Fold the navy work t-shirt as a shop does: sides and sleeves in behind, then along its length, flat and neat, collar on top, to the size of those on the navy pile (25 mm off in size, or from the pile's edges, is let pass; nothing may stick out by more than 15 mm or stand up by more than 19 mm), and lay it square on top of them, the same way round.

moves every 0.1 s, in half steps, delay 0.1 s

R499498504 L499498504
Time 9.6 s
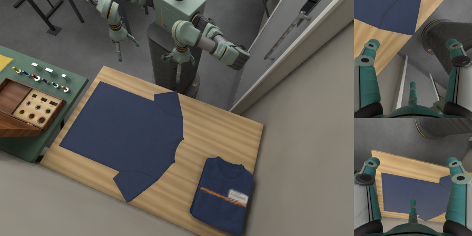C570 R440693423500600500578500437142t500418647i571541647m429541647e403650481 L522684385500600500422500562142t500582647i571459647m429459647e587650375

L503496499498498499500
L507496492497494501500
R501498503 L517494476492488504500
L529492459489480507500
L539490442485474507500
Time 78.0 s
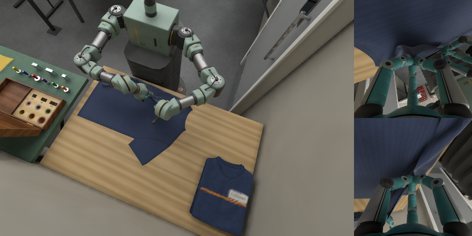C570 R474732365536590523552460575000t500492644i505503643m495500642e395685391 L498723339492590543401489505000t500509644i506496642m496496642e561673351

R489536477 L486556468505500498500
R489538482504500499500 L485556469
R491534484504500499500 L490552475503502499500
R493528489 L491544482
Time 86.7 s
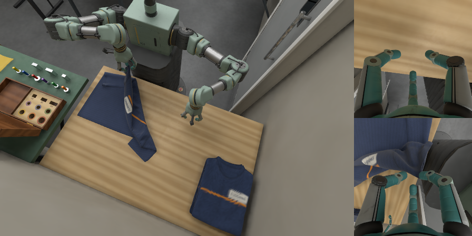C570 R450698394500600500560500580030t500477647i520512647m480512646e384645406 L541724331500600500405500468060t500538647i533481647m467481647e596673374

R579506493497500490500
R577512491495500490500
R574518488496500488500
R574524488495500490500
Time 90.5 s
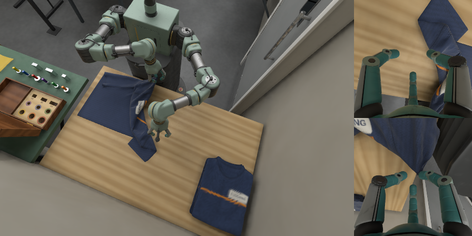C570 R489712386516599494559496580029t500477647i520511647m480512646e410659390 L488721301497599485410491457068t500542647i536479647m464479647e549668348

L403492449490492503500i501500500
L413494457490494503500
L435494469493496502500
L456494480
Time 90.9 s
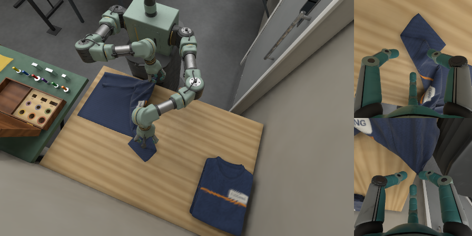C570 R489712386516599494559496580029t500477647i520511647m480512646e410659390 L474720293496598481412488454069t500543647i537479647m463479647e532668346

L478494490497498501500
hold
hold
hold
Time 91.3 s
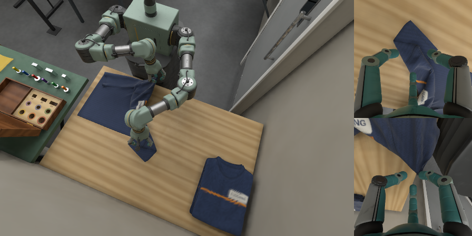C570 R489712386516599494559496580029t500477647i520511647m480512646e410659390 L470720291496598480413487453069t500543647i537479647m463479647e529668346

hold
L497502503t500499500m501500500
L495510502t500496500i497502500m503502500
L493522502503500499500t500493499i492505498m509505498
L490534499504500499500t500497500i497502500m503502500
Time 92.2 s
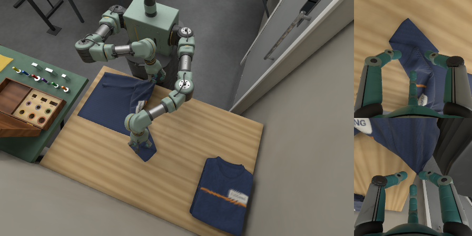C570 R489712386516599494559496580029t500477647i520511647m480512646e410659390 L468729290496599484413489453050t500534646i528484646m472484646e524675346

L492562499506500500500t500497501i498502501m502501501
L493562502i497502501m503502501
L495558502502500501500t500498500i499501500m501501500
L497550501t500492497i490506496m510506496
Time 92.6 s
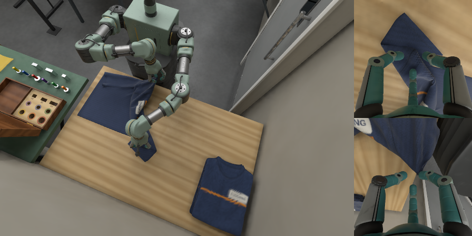C570 R489712386516599494559496580029t500477647i520511647m480512646e410659390 L467742290496599488413490452044t500530647i526485647m474485647e521681345

L499538502t500498500i499501500m501501500
L499524504t500495499i493504498m507504498
Lt500503502i503498502m497498502
Lt500502501
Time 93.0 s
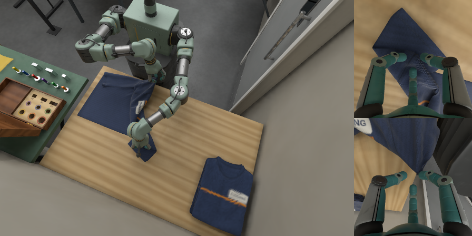C570 R489712386516599494559496580029t500477647i520511647m480512646e410659390 L467747290495599489413490452033t500526646i521488645m479488645e521685345

Lm496497502
Lt500499500i501499500m499499500
Lt500495498i494503498m506504498
L499498504t500497500i498501500m502501500
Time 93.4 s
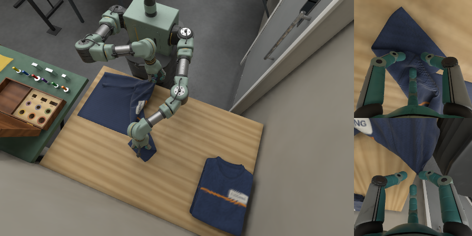C570 R489712386516599494559496580029t500477647i520511647m480512646e410659390 L467747290495599488413490452034t500525646i521488646m479488646e521685345

Lt500494498i493504497m507505497
Lt500499501i500500501m501500501
Lt500497499i496502499m504503499
L501498503t500489495i485508493m515509492
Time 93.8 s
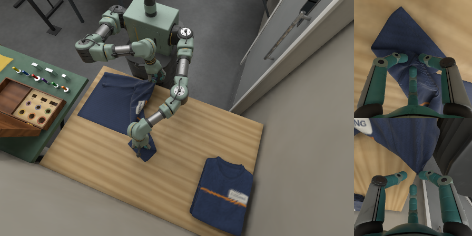C570 R489712386516599494559496580029t500477647i520511647m480512646e410659390 L466747290495599488413490452028t500523646i519489645m481489646e521685345

Lt500478489i473515483m527516482
Lt500478489i474515482m527515481
Lt500484492i481511486m520511486
L499498504i481509487m521511486
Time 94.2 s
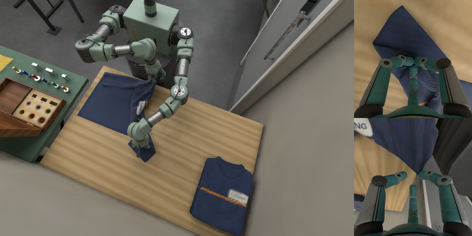C570 R489712386516599494559496580029t500477647i520511647m480512646e410659390 L467748290495599488413490452002t500511641i507497640m492496640e521685345

Lt500485492i481510487
Li480510486m522511485
Lt500484491i479510485m523512484
L499500504t500483490i479510484
Lm524512483
Li478511483
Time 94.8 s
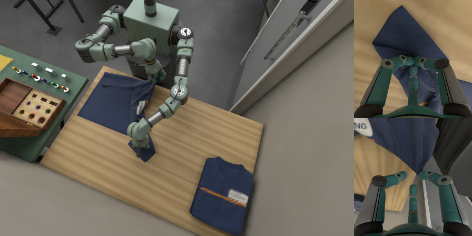C570 R489712386516599494559496580029t500477647i520511647m480512646e410659390 L466748290495599488413490452002t500510642i507498641m492497642e521685345

L501498503t500482489
Lm524513482
hold
Lm525513481
Li477511482
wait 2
L501492504
L501484504
L504470506
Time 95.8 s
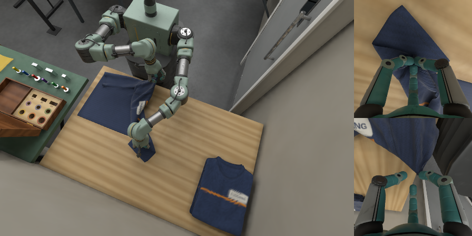C570 R489712386516599494559496580029t500477647i520511647m480512646e410659390 L467747290495599488413490452002t500510643i507498642m492497642e521685345

L509458505
L516446508
L522442510
L526444509
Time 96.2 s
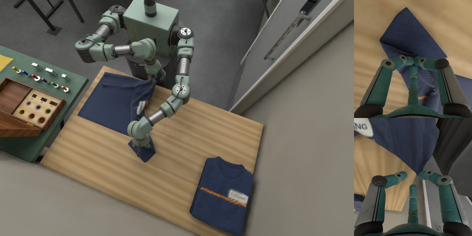C570 R489712386516599494559496580029t500477647i520511647m480512646e410659390 L469740290495599488413490452002t500510643i507498642m492497642e524680345

L528450510
L533458509503500497500
L535464510508500496500
L542466508510500497500
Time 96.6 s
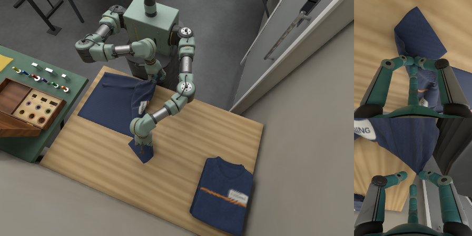C570 R489712386516599494559496580029t500477647i520511647m480512646e410659390 L474733291496599490413492452002t500510643i507498642m492497642e529675345

L545470509510500497500
L554472510510500497500
L558476510510500495500
L558482510510500495500
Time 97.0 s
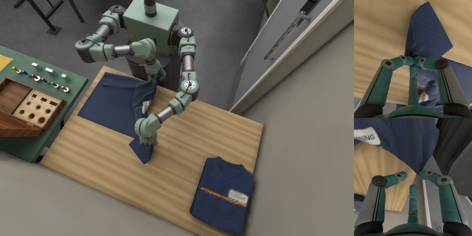C570 R489712386516599494559496580029t500477647i520511647m480512646e410659390 L483729293498600495412496452002t500510643i507498642m492497642e534672346

L552486508508500496500
L540490507505500498500
L530494506505500498500
hold
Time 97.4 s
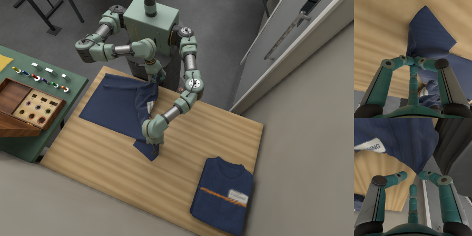C570 R489712386516599494559496580029t500477647i520511647m480512646e410659390 L491727293499600499412499452002t500510643i507498642m492497642e538670346

hold
hold
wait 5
L504500506
L511504506
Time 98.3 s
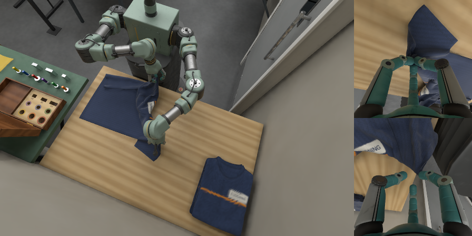C570 R489712386516599494559496580029t500477647i520511647m480512646e410659390 L491727293500600500412500452002t500510643i507498642m492497642e539670346

L520514509
L530522511
L538534513
L540540512
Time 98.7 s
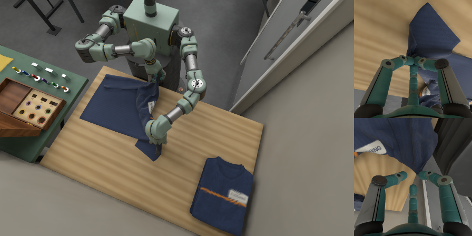C570 R489712386516599494559496580029t500477647i520511647m480512646e410659390 L495730294500600500412500452002t500510643i507498642m492497642e544672347

L540546512
L537548509
L533548509
L527544507
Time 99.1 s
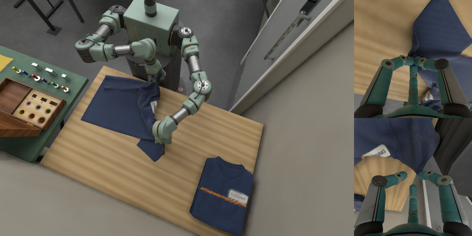C570 R489712386516599494559496580029t500477647i520511647m480512646e410659390 L502738296500600500412500452002t500510643i507498642m492497642e551677347

L519534507
L511522504t500482489i478511482m524513481
L505510504t500494495i489505491m513506491
Lt500517503i513491503m489492503
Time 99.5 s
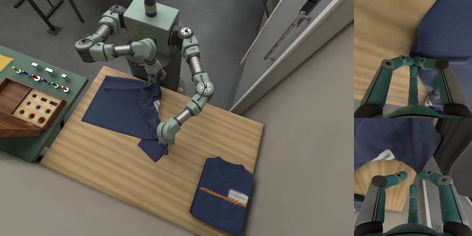C570 R489712386516599494559496580029t500477647i520511647m480512646e410659390 L505744296500600500412500452002t500510643i507498642m491497642e553680348

Lt500532504i530481505m471482505
Lt500536504i534478505m467479505
Lt500523501m475485502
Lt500509500i512493500m489493500
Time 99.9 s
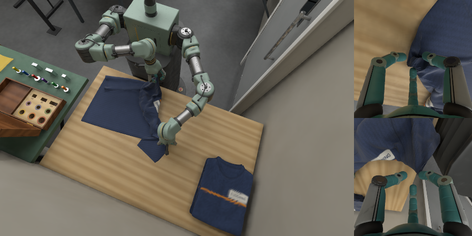C570 R489712386516599494559496580029t500477647i520511647m480512646e410659390 L505745296500600500412500452063t500542647i533481647m466481647e553680348

Lt500501500i503498500
hold
L501488504
L502478505
L505460504
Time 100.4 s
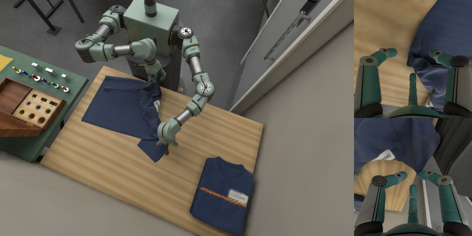C570 R489712386516599494559496580029t500477647i520511647m480512646e410659390 L505744296500600500412500452076t500546647i540477647m460477647e553680348

L508448503
L508448503
L506456502
hold
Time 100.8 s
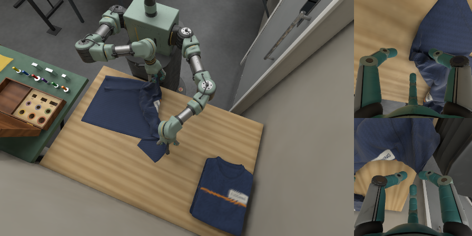C570 R489712386516599494559496580029t500477647i520511647m480512646e410659390 L506737296500600500412500452076t500546647i540477647m460477647e554675349

L499486502
hold
L499496504
hold
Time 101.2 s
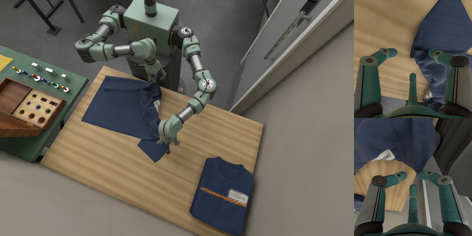C570 R489712386516599494559496580029t500477647i520511647m480512646e410659390 L507735296500600500412500452076t500546647i540477647m460477647e554674349

hold
L502490507499496502500
L505484510501492504500
L511470517502484507500
L515458524503474510500
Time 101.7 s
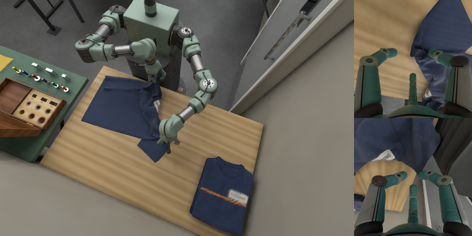C570 R489712386516599494559496580029t500477647i520511647m480512646e410659390 L507733297498600501414499448076t500546647i540477647m460477647e556674349

L519448532504466512500
L521446537505460515500
L520448539507458515500
L518454538509456516500t500502500i501499500m499499500e545506518
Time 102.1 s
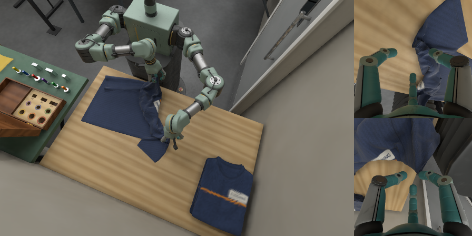C570 R489712386516599494559496580029t500477647i520511647m480512646e410659390 L511724303489599502430494429076t500546647i540477647m460477647e565672353

L514460539512456515500
L510466539514456513500t500503500i502499500m498499500
L505470542514456513500m498499500
L499470544515456512500t500503500i503499500m497499500
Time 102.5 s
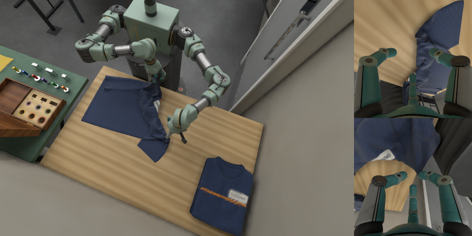C570 R489712386516599494559496580029t500477647i520511647m480512646e410659390 L512719309480598506451495413080t500549647i541476647m459476647e572673356

L494474549515456512500t500502500
L489474551515458512500t500503500i503498500m497498500
L484478552514458513500m498499500
L480482552514458513500t500502500i502498500m498498500
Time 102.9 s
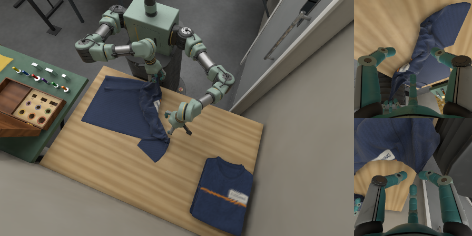C570 R489712386516599494559496580029t500477647i520511647m480512646e410659390 L511715316472596507471499404086t500551647i544475647m456475647e578675359

L478486550513460511500i502499500m498499500
L477490547513464511500t500501500
L481492536510472508500t500501500
L487496525506482506500
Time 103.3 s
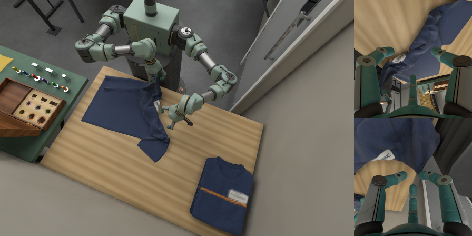C570 R489712386516599494559496580029t500477647i520511647m480512646e410659390 L507714324465593507493505400089t500552647i545474647m455474647e581678361

L493496514503490503500
hold
hold
hold
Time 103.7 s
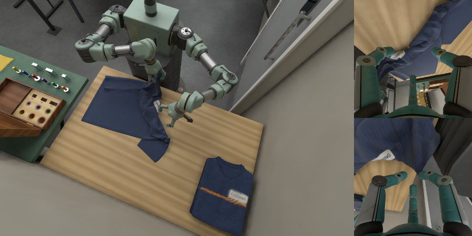C570 R489712386516599494559496580029t500477647i520511647m480512646e410659390 L507714325463593507497506400089t500553647i545474647m455474647e582679361

L492498506498502499500t500499500i499501500m501501500
L482500509499504497500t500497500i497502500m503502500
L466504513496510494500t500493499i492505499m508505499
L452508517494514492500t500497500i498501500m502501500
L435512522491518490500t500498500i498501500m502501500
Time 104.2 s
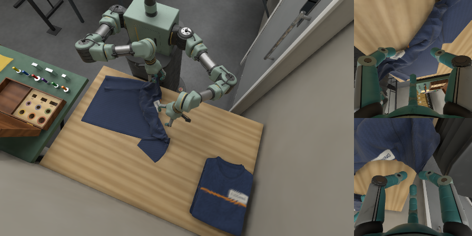C570 R489712386516599494559496580029t500477647i520511647m480512646e410659390 L502715327466594507493505400078t500548646i540477646m460477646e579679359

L428518524491520490500t500490499i489506498m511506498
L425522527489522488500t500497500i497502500m503502500
L428526526489522488500t500495500i496502500m504502500
L429528526489522488500t500498500i497502500m503502500
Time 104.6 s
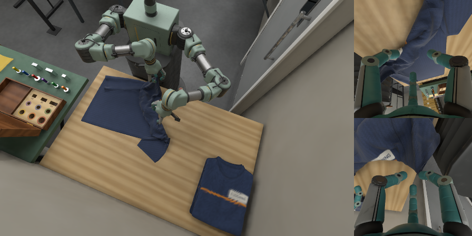C570 R489712386516599494559496580029t500477647i520511647m480512646e410659390 L491719330473596506481500402068t500543646i536479646m464479646e569678354

L432532525489522488500t500490499i488507498m512507498
L435534524489522488500t500498500i498501500m502501500
L437536523489522488500t500496501i497502501m503502501
L440538521489522488500t500497501i499501501m501501501
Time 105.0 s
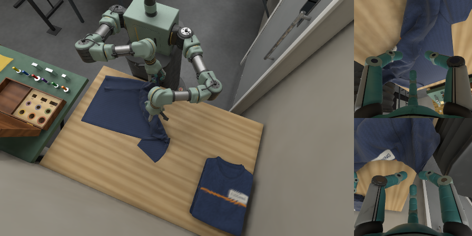C570 R489712386516599494559496580029t500477647i520511647m480512646e410659390 L480725334480598503468496405056t500538646i531482646m469482646e558679350

L440540521489522488500i497502501m503502501
L442544522492522487500t500495500i496502500m504502500
L442548520494522487500t500495500i496502500m504502500
L454554518496520488500t500495500i496502500m504502500
